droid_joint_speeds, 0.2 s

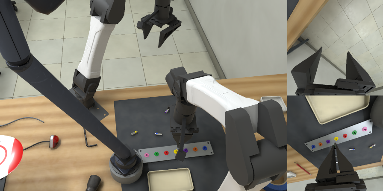R joints 64 0 118 56 91 19, 158 -72 57, 6 8 -100, -71 70 1, 7. L joints 0 27 72 83 89 2, 398 294 118, -3 -2 -100, -4 100 -2, 75. Camera -226 -295 780, 46 46 -76, 73 -69 2

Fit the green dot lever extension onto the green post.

[0.64, 0.20, -0.13, -0.05, 0.04, 0.64, 0.98, 0.00, 0.00, 0.00, 0.00, 0.00, 0.00, 0.00]
